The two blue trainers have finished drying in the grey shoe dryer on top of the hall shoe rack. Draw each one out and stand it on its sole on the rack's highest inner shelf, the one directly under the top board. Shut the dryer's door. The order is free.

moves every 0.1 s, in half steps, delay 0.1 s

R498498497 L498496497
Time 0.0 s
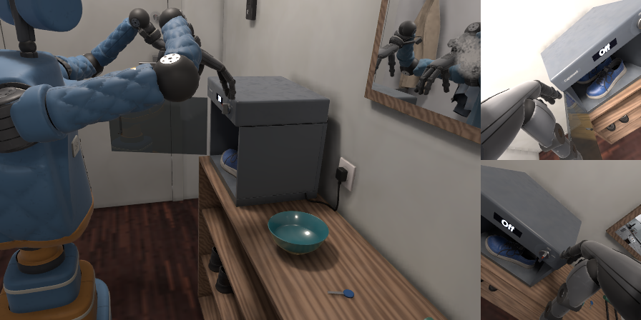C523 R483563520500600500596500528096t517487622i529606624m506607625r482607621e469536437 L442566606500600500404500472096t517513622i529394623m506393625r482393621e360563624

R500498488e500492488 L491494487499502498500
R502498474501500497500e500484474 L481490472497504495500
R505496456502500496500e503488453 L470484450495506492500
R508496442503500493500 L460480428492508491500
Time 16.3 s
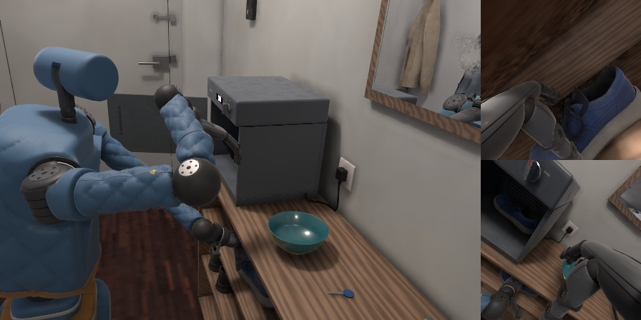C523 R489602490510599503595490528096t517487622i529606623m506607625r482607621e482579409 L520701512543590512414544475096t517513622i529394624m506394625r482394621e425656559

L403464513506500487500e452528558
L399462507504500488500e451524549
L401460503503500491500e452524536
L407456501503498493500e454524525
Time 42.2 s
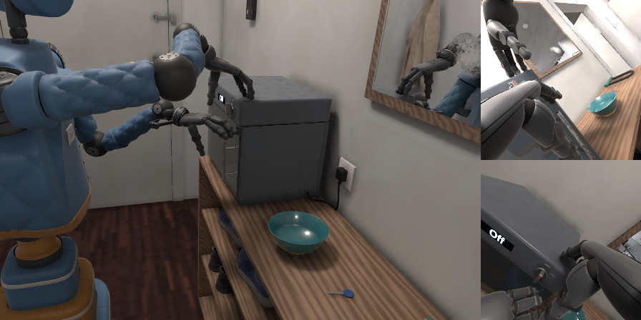C523 R497567528515599507592484535096t517487622i529604624m506607623r482607621e469536438 L486605528559576472432565534096t517513622i529394623m506393624r482390621e380623567

R483496492 L426496479r499488493
R473472489 L426496479r501509505
R472450490i500501500m500486502 L446496483r502516508
R481444493m500508501 L473498492r502516507
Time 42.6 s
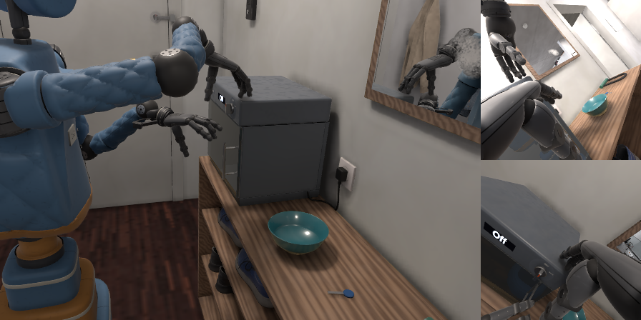C523 R494560527511599505593488535091t517487622i529606623m506584627r482607621e468532438 L472604524558577472431564533096t517513622i529394623m506393624r481382618e368627565

R487458494m500520499 L491498497r501511503e497502495
R492478496m500519497 Le502500496
Rm500512497 Lr500502501
hold
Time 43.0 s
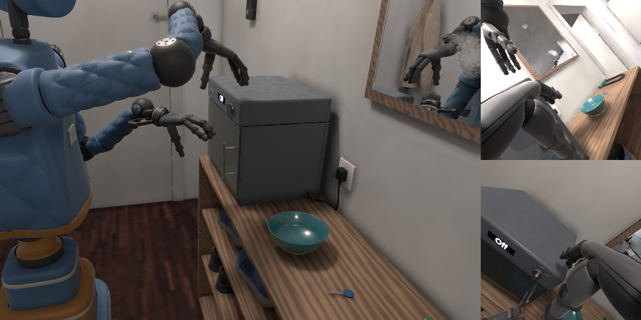C523 R492555526510599505593489535096t517487622i529605624m506604625r482607621e467529438 L471604523557577472431564533096t517513622i529394623m506393624r482393621e367627564

hold
Rm500501500
hold
R501498497 L497500499
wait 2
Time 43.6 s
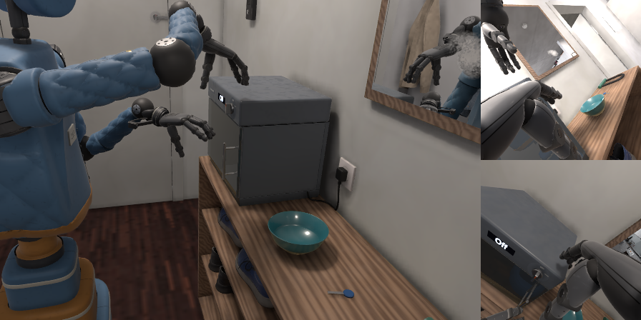C523 R492555526509599504593490535096t517487622i529605624m506607624r482607621e467529438 L471605524557577472431564534096t517513622i529394623m506393624r482393621e367627564

hold
hold
hold
L499498498
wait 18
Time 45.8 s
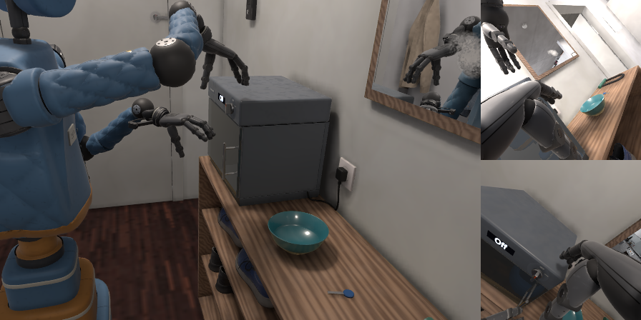C523 R492555526509599504593490535096t517487622i529605624m506607624r482607621e467529438 L471605523557577472431564534096t517513622i529394623m506393624r482393621e367627564

hold
hold
hold
hold
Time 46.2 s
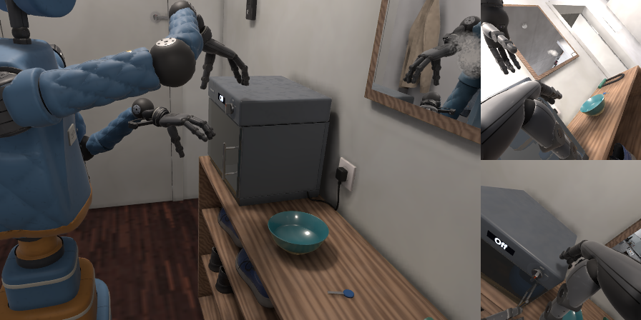C523 R492555526509599504593490535096t517487622i529605624m506607624r482607621e467529438 L471605524557577472431564534096t517513622i529394623m506393624r482393621e367627564

hold
hold
hold
hold
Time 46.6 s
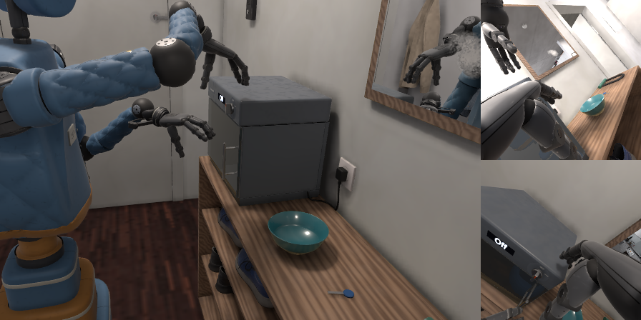C523 R492555526509599504593490535096t517487622i529605624m506607624r482607621e467529438 L471605524557577472431564534096t517513622i529394623m506393624r482393621e367627564

done
